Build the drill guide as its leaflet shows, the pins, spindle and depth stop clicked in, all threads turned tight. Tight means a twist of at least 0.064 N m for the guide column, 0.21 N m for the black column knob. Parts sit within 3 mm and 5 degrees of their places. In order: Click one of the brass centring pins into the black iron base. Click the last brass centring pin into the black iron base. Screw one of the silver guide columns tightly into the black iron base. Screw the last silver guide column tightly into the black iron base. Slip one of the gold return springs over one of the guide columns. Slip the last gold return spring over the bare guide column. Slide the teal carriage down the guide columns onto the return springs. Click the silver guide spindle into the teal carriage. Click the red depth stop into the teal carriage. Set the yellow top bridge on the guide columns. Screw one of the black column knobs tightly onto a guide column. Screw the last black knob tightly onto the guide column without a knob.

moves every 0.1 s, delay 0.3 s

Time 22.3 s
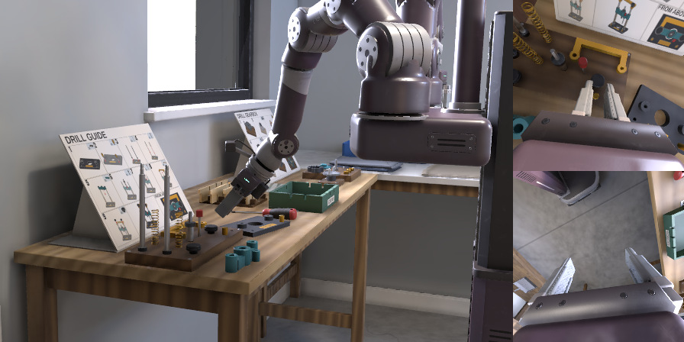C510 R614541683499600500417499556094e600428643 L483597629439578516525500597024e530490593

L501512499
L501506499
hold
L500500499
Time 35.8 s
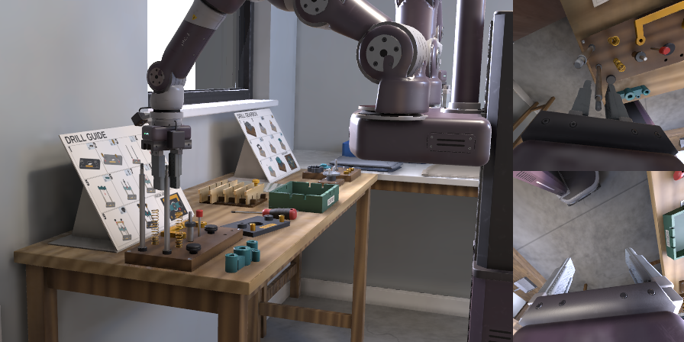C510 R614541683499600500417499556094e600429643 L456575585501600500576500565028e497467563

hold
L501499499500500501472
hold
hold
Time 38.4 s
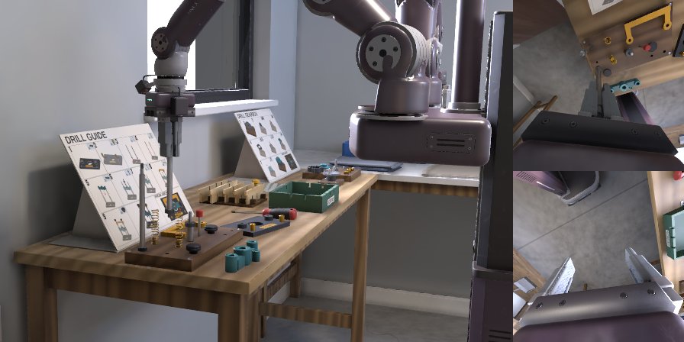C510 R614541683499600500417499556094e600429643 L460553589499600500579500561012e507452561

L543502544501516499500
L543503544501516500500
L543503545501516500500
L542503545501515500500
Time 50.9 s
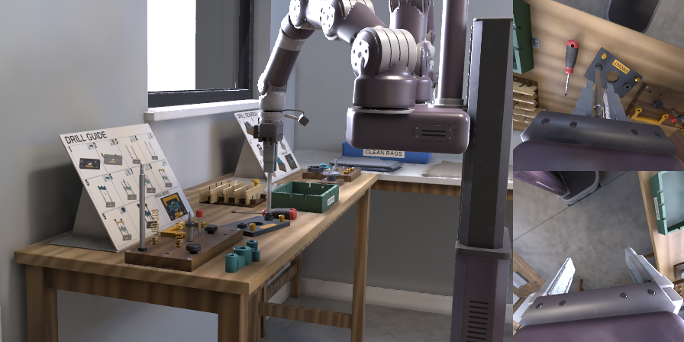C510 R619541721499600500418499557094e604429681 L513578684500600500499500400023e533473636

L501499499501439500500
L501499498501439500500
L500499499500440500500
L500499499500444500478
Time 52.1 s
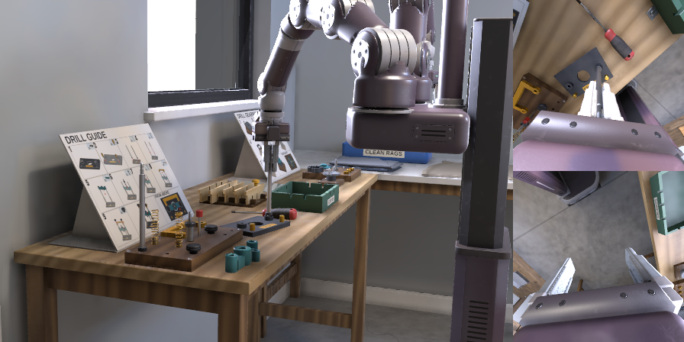C510 R619541721499600500418499557094e604429681 L513578684500600500599500512012e533473636

L501500498500561501500
L501500498500561501500
L501500498500561501500
L501500498500561501500
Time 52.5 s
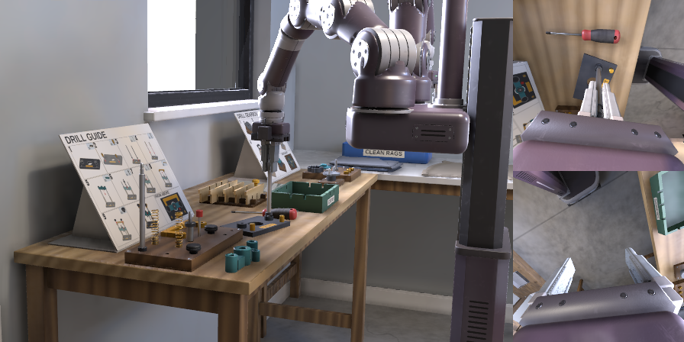C510 R619541721499600500418499557094e604429681 L513578684501600500575500434012e533473636

L501500498500561501500
L501500498500562501500
L501500498500561501500
L501500498500561501500
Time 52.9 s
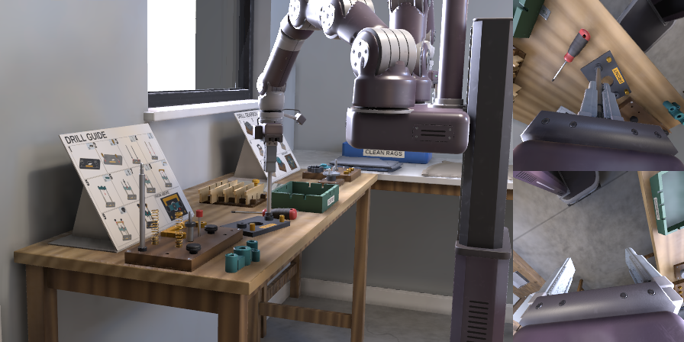C510 R619541721499600500418499557094e604429681 L513578684501600500496500400012e533473636

L501500498500561501500
L501500498500562501500
L501500498500561501500
L501500498500561501500
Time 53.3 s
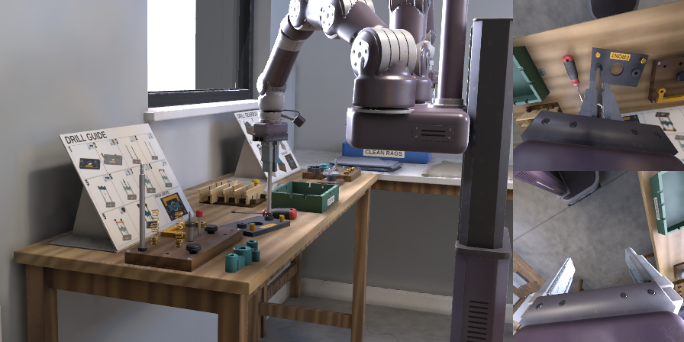C510 R619541721499600500418499557094e604429681 L513578684501600500420501440012e533474636

L501500498500561501500
L500500498500561501500
L500500498500561501500
L500500498500561501500
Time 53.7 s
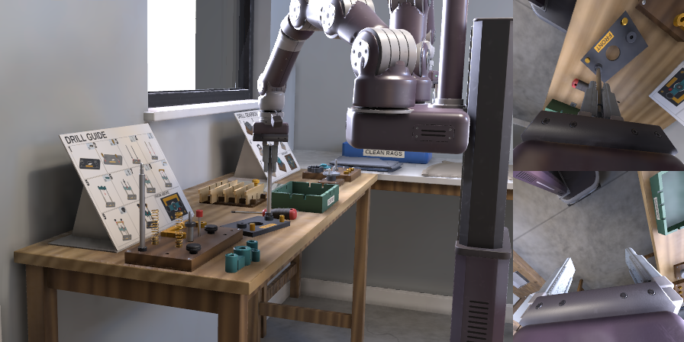C510 R619541721499600500418499557094e604429681 L513578684501600500403501525012e533474636

L500500498500561501500
L500500498500561501500
L500500498500561501500
L500500498500561501500
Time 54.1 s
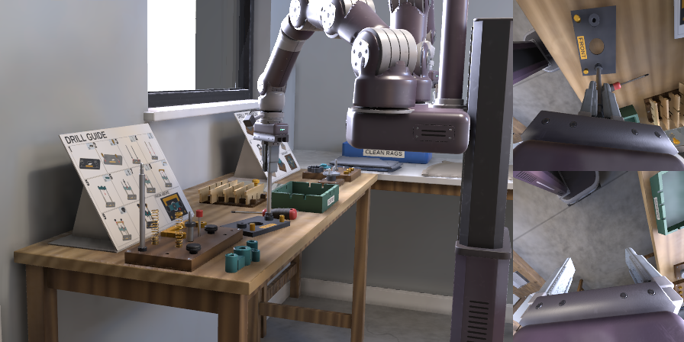C510 R619541721499600500418499557094e604429681 L513578684500600500459500591012e533474636

L500500498500561501500
L500500498500556501511
L500500498500536501500
hold
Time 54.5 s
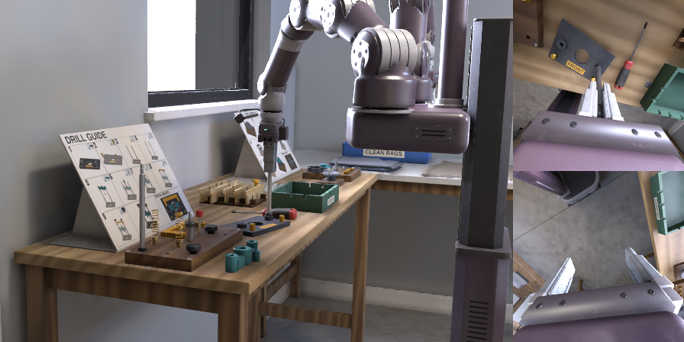C510 R619541721499600500418499557094e604429681 L513578684500600500546500589012e533474636

hold
L500499500500500500500
hold
L500499499
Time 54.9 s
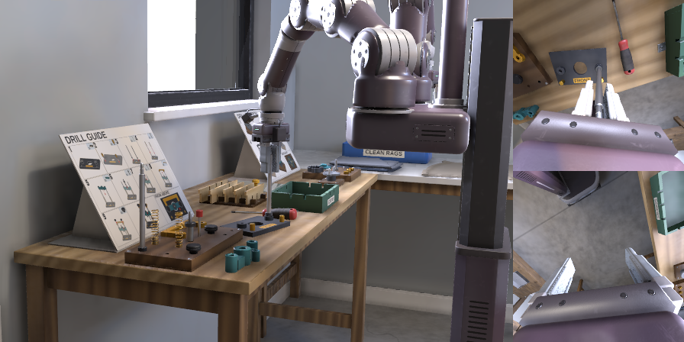C510 R619541721499600500418499557094e604429681 L513578683500600500579500562023e533474636

hold
hold
L501499499500475500500
L501499499501450500500
L501499498501440500500
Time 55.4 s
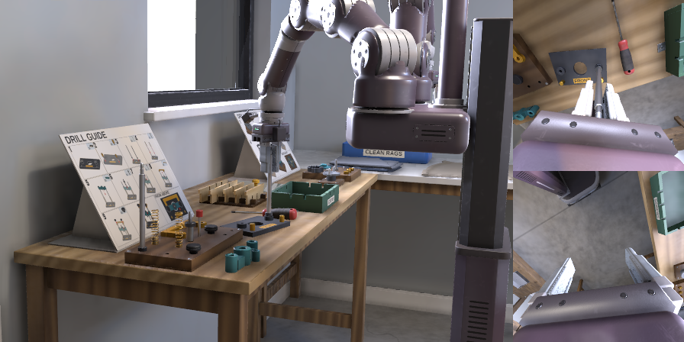C510 R619541721499600500418499557094e604429681 L513578684500600500579500562023e533474636

L501498498500439500500
L501499498500439500500
L500499499500439500500
L500499499500440500500
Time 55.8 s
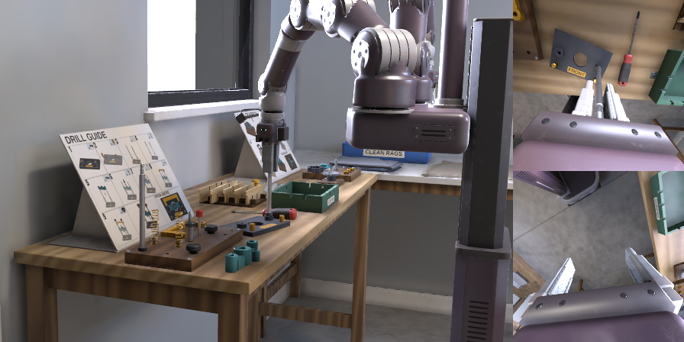C510 R619541721499600500418499557094e604429681 L513578683500600500522500598023e533474636

L500499499500440500500
L500500499501439500500
L500499499501439500500
L500499499500439500500
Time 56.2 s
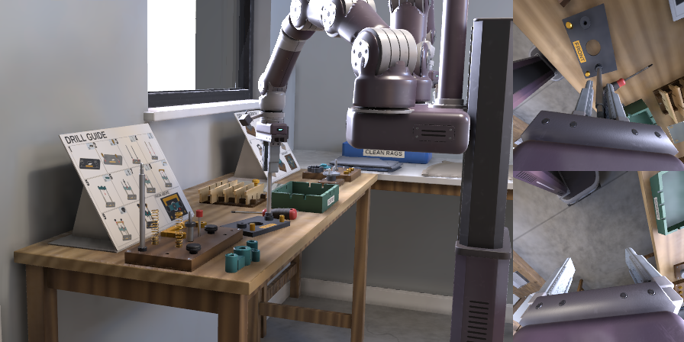C510 R619541721499600500418499557094e604429681 L513578683500600499438500578023e533474636

L501499499500440500500
L501499499501439500500
L500499499501439500500
L500499499500439500500
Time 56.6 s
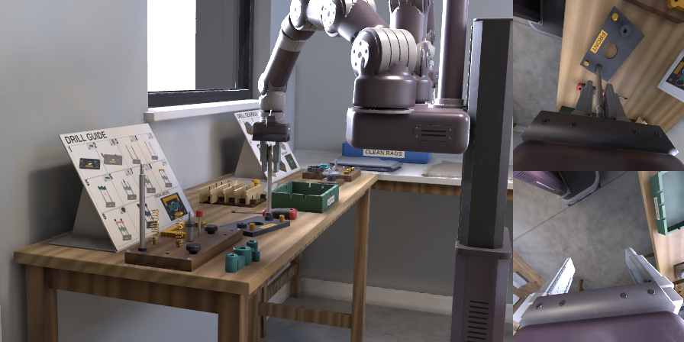C510 R619541721499600500418499557094e604429681 L513578684500600499400500501023e533474636

L500499499500439500500
L500499499501440500500
L500499498501440500500
L501499498501439500500
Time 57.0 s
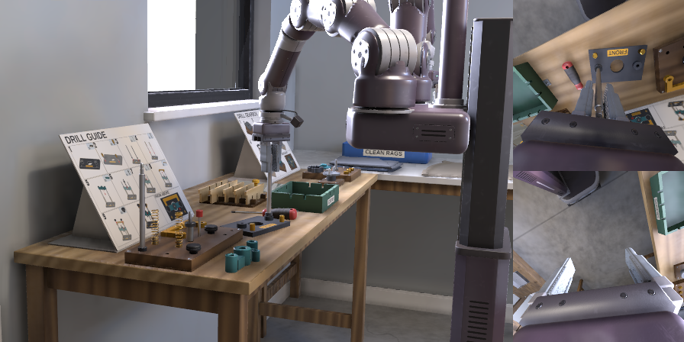C510 R619541721499600500418499557094e604429681 L513578684500600499437500422023e534474636

L501499499501439500500
L500500499501439500500
L500500499501439500500
L500499499500439500500
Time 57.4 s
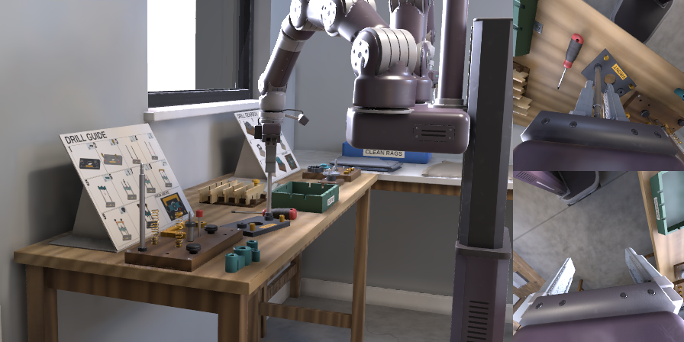C510 R619541721499600500418499557094e604429681 L513578683500600500520500402023e534474636

L500499499500439500500
L500499499501439500500
L500499499501444500478
L500499498501464500500
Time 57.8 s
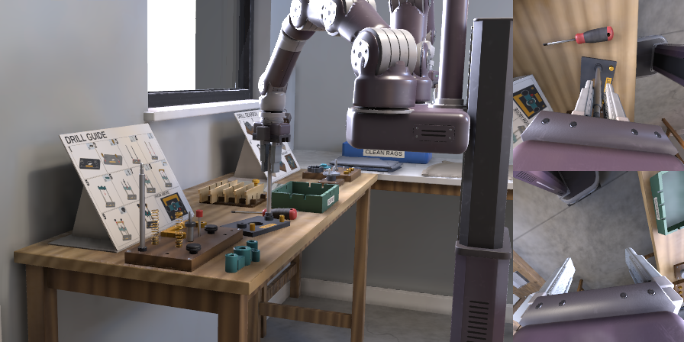C510 R619541721499600500418499557094e604429681 L513578684500600500589500455023e534474636

L501500498500486500500
hold
L501500498500505500500
L501500498500526500500
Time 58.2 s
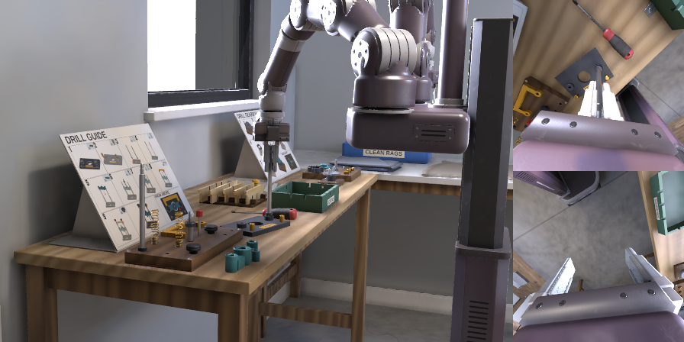C510 R619541721499600500418499557094e604429681 L513578684500600500598500518011e533474636

L501500498500548501500
L501500498500558501500
L501500498500561501500
L501500498500561501500
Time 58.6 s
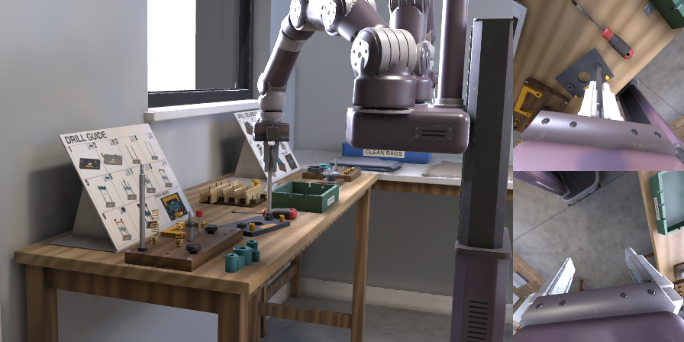C510 R619541721499600500418499557094e604429681 L513578684500600500600500494011e533474636

L501500498500561501500
L501500498499561501500
L501500498499562501500
L501500498500562501500
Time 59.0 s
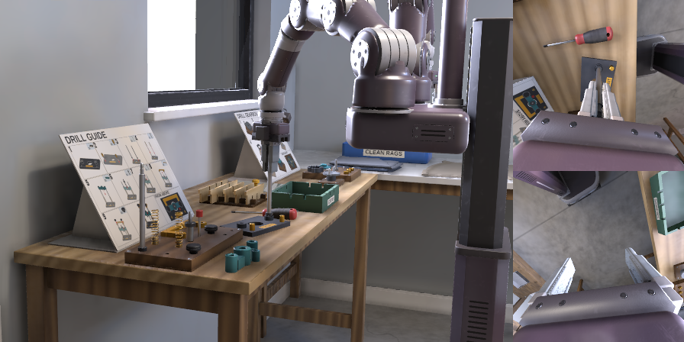C510 R619541721499600500418499557094e604429681 L513578684501600500559500419011e533474635

L502500497500562501500
L502500497500562501500
L501500498500562501500
L501500498499561500500
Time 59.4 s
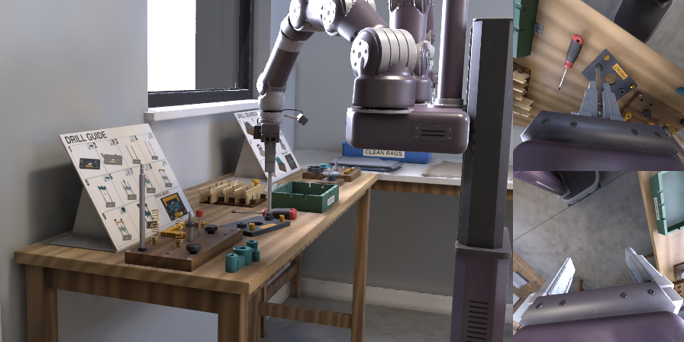C510 R619541721499600500418499557094e604429681 L513578684501600500475500403011e533474635

L501500498499561501500
L501500497500561501500
L501500497500562501500
L501500497500562501500
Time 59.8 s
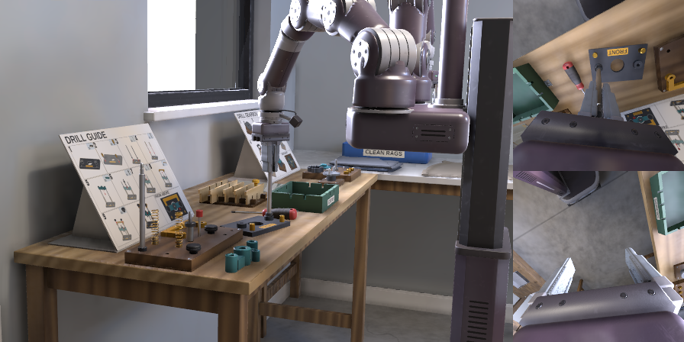C510 R619541721499600500418499557094e604429681 L513578684501600500409501459011e533474636

L501500497500561501500
L501500497500561501500
L501500497500562501500
L501500497500562501500
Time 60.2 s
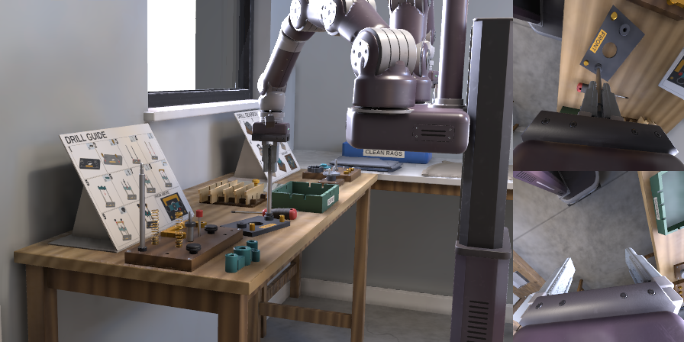C510 R619541721499600500418499557094e604429681 L513578684500600500411500546011e533474636

L501500498499561501500
L501500498499561501500
L501500497500562501500
L501500498500562501500
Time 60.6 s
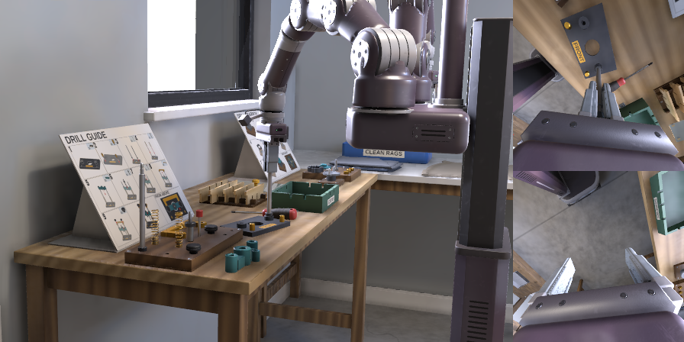C510 R619541721499600500418499557094e604429681 L513578684500600500480500598011e534474636

L501500498500557501511
L501500498500536501500
L500499499500514501500
L500499499
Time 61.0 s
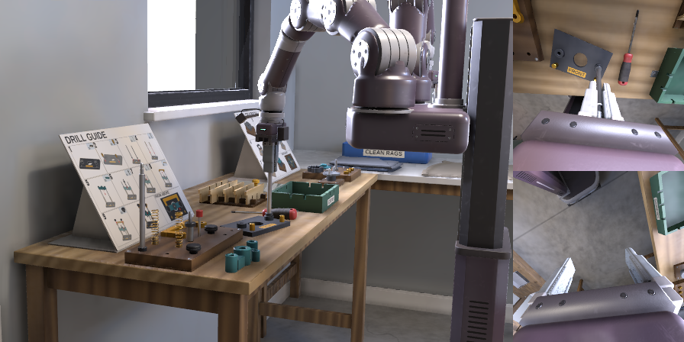C510 R619541721499600500418499557094e604429681 L513578684500600500563500578012e534474635

hold
hold
hold
L500499499500477500500
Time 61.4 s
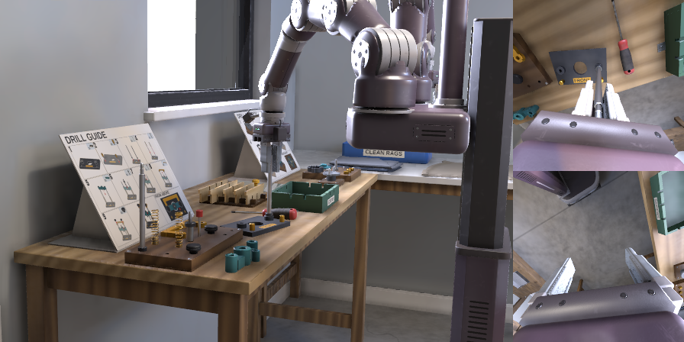C510 R619541721499600500418499557094e604429681 L513578683500600500578500562022e534474636

L500499499501454500500
L500499499501444500500
L500499499500443500500
L500499499500444500500
L500499499501444500500
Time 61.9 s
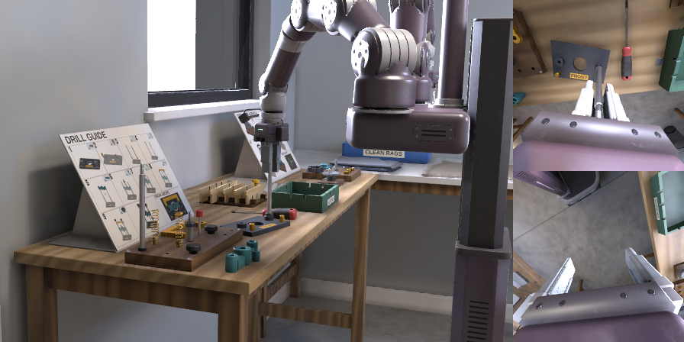C510 R619541721499600500418499557094e604429681 L513578684499600500545500589022e534474635

L500499499501443500500
L500499499500443500500
Re500501501 L500499498500443500500e499498503
L500499498501443500500
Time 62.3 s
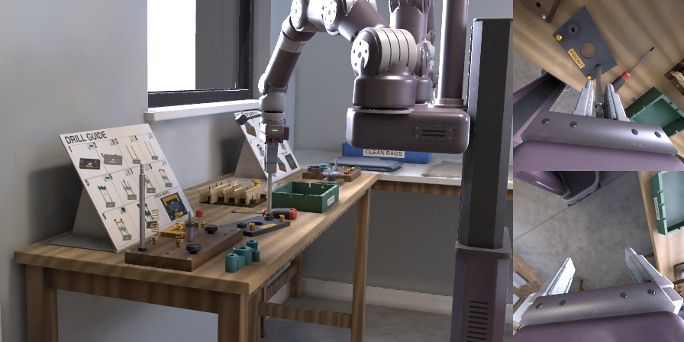C510 R619541721499600500418499557094e604429681 L513578684500600500465500594022e534475636

L500500499501444500500
L501500499501444500500
L501499499500443500500
L500499499500443499500
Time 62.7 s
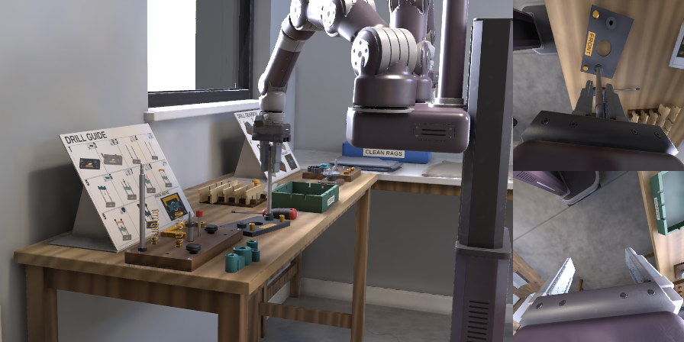C510 R619541721499600500418499557094e604429681 L513578684500600500407500537022e533474636

L500499499501443500500
L500499498501443500500
L501499499501444500500
L500499499500447500478
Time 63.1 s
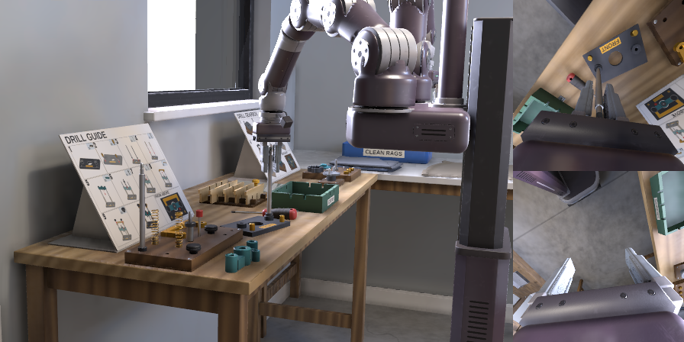C510 R619541721499600500418499557094e604429681 L513578684500600499410500456022e533474636

L500499499500467500500
L500499499501488500500
hold
L500500498500504500500
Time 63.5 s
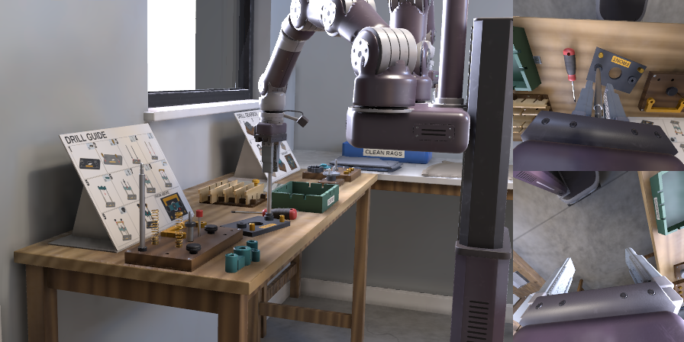C510 R619541721499600500418499557094e604429681 L513578684500600499467500406011e533474636

L500500498500523500500
L500500498500544500500
L500500498499555500500
L500500499499557500500
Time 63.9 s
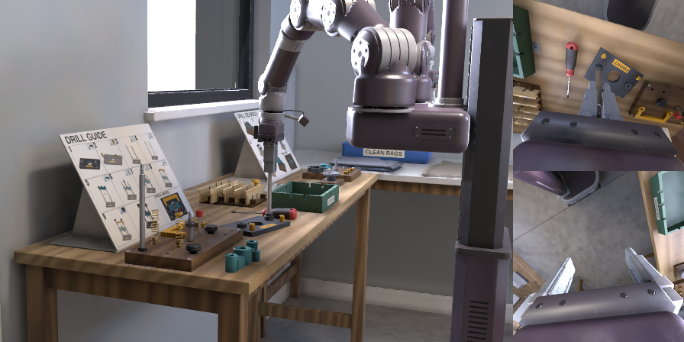C510 R619541721499600500418499557094e604429681 L513578684500600500465500406012e533474636

L500500499499557500500
L500500499499557500500
L500500499499556501500
L501500499499557501500
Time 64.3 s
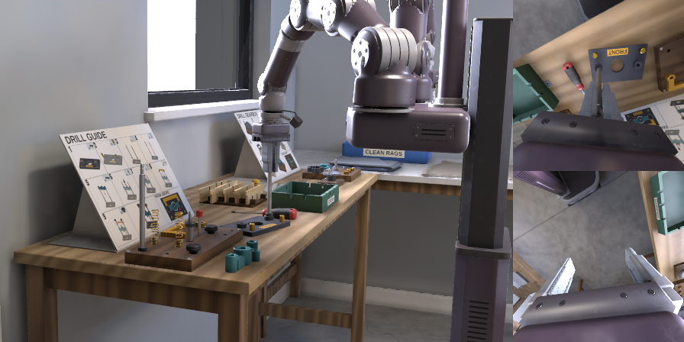C510 R619541721499600500418499557094e604429681 L513578684500600500409500459012e533474636

L501500499499557501500
L501500499499557501500
L501500498499557501500
L501500498499557501500
